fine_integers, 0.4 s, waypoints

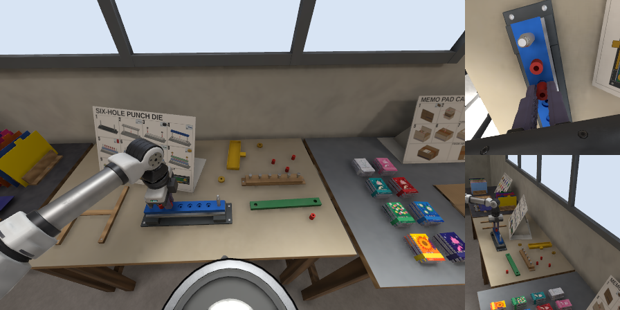R 558 198 92, 0 0 -100, 100 0 0, 14. Base. Camera 251 -3 612, 71 -2 -71, -3 -100 0
55753,19800,9175,-22191,-22208,-15,1422,0,0,0

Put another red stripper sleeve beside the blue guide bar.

55745,19705,8903,-22201,-22210,-15,0,0,-8,0
